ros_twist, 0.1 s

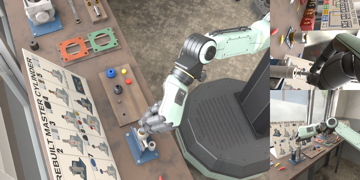R 571 183 172, 75 -6 -66, 18 98 12, 0, tips 20 45 148, 22 67 151, 8 54 76, -13 51 68. Camera 683 504 985, -13 -47 -87, -96 27 -1

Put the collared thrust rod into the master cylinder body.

twist: {linear: {x: 0.000, y: 0.000, z: -0.009}, angular: {x: -0.05, y: 0.00, z: -0.01}}
gripper: {position: 0.000}
thumb: {thumb_x: 0.000, thumb_y: 0.000, thumb_z: 0.000}
index: {index_x: 0.000, index_y: 0.000, index_z: 0.000}
middle: {middle_x: 0.000, middle_y: 0.000, middle_z: 0.000}
ring: {ring_x: 0.000, ring_y: 0.000, ring_z: 0.000}
